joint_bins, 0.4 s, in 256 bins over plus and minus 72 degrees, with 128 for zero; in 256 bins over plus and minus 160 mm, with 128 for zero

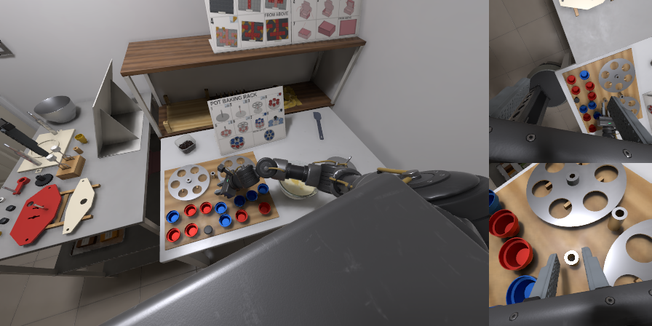R joints 28 31 -57 100 -36 -36 52, 488 -77 810, 40 52 -76, 79 -61 0, 32. L joints 146 35 -132 115 -68 37 -154, 460 301 1242, 0 0 -100, 72 -69 0, 110. Torso joints 825. Base. Head -26 54. Camera 116 -31 1511, 53 -25 -81, -43 -90 0

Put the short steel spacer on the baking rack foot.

128 127 128 126 129 128 126 75 128 128 128 128 128 128 128 255 128 128 128 128 128 128
